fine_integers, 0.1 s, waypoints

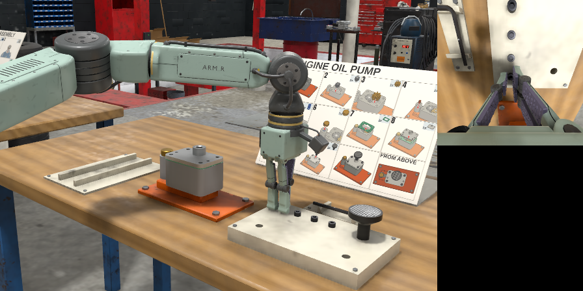R 831 75 45, 0 -1 -100, -90 -43 0, 10. Base. Camera 334 -716 420, 40 87 -28, 91 -41 1
83105,7457,4538,26529,-16745,56,977,0,0,0

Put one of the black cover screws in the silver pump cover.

83014,7635,6538,26523,-16737,83,0,32,36,-1
